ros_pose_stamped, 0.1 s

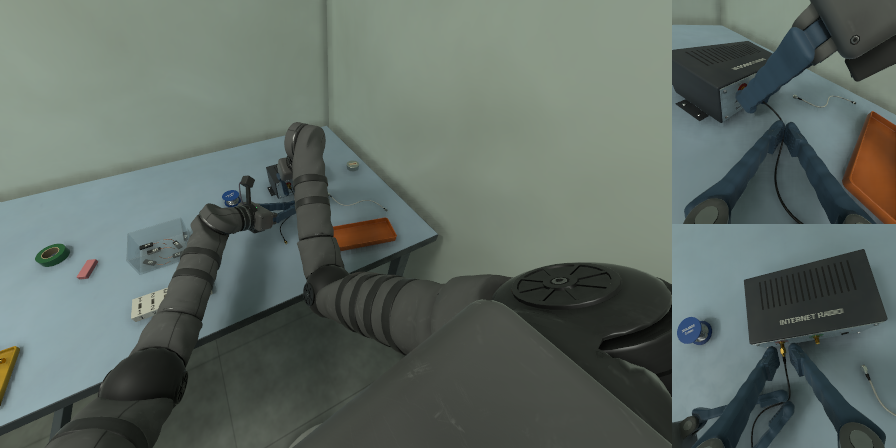R 711 -291 48, 51 1 -86, -12 -99 -9, 15. L 650 -268 27, 21 -89 -40, -95 -29 14, 0. Camera 87 -44 577, 57 -38 -72, -56 -83 0
right_pose: {position: {x: 0.7113, y: -0.2910, z: 0.0481}, orientation: {x: -0.962, y: 0.070, z: -0.261, w: 0.025}}
right_gripper: {position: 0.0152}
left_pose: {position: {x: 0.6499, y: -0.2683, z: 0.0274}, orientation: {x: 0.696, y: -0.467, z: 0.401, w: 0.370}}
left_gripper: {position: 0.0001}

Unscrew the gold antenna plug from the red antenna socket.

right_pose: {position: {x: 0.7111, y: -0.2918, z: 0.0477}, orientation: {x: -0.945, y: 0.105, z: -0.265, w: 0.161}}
left_pose: {position: {x: 0.6498, y: -0.2683, z: 0.0273}, orientation: {x: 0.696, y: -0.467, z: 0.401, w: 0.370}}
left_gripper: {position: 0.0002}
